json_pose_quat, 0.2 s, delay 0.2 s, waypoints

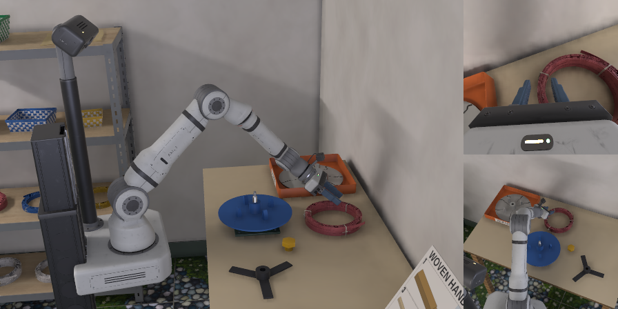R 777 13 47, 70 -39 -60, -49 -87 0, 42. Base. Camera 45 -1660 1002, 19 90 -40, 97 -23 -4
{"arm": {"position": [0.777, 0.013, 0.047], "rotation": [0.112, 0.866, -0.226, 0.432], "gripper": 0.042}, "base": [0.000, 0.000, 0.000]}

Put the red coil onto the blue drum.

{"arm": {"position": [0.776, 0.013, 0.025]}}
